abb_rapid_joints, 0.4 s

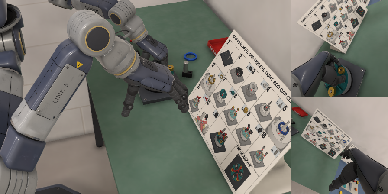R joints 90 71 -50 118 77 -99 15, 376 -380 326, 0 0 -100, 100 0 0, 96, tips 15 -12 123, 21 106 124, 4 106 125, -13 107 122, -28 104 102. L joints 37 55 -89 93 41 -58 23, 512 43 84, 0 0 -100, -82 57 0, 20, tips 15 -22 125, 15 -72 125, 6 -44 74, -10 -41 66, -21 -39 59. Torso joints 657. Base. Camera 199 -973 865, 20 74 -64, 96 -28 -2
T_ROB_R: MoveAbsJ [90.0,71.0,-49.6,117.9,77.4,-98.6,15.0], vmax, fine, tool0;
T_ROB_R: g_MoveTo 96.0;
T_ROB_R: Set_thumb [15.0,-12.1,123.1];
T_ROB_R: Set_index [21.1,105.7,124.2];
T_ROB_R: Set_middle [4.0,106.3,125.3];
T_ROB_R: Set_ring [-12.5,106.7,121.6];
T_ROB_R: Set_little [-28.1,104.4,102.2];
T_ROB_L: MoveAbsJ [37.2,55.3,-88.7,93.1,41.5,-58.0,23.3], vmax, fine, tool0;
T_ROB_L: g_MoveTo 20.5;
T_ROB_L: Set_thumb [15.3,-22.3,124.6];
T_ROB_L: Set_index [15.3,-72.1,125.2];
T_ROB_L: Set_middle [6.0,-43.6,73.8];
T_ROB_L: Set_ring [-9.8,-40.6,65.6];
T_ROB_L: Set_little [-21.5,-39.3,59.0];
Set_torso [656.5];
Set_base [0.0,0.0,0.0];

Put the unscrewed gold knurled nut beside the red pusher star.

T_ROB_R: Set_thumb [14.9,-12.0,123.1];
T_ROB_L: MoveAbsJ [37.2,55.3,-88.6,93.0,41.4,-58.0,23.4], vmax, fine, tool0;
T_ROB_L: g_MoveTo 11.6;
T_ROB_L: Set_thumb [15.4,-28.3,124.5];
T_ROB_L: Set_index [15.4,-66.5,125.2];
T_ROB_L: Set_middle [6.0,-43.3,74.8];
T_ROB_L: Set_ring [-9.9,-40.9,65.8];
T_ROB_L: Set_little [-21.5,-39.1,60.0];
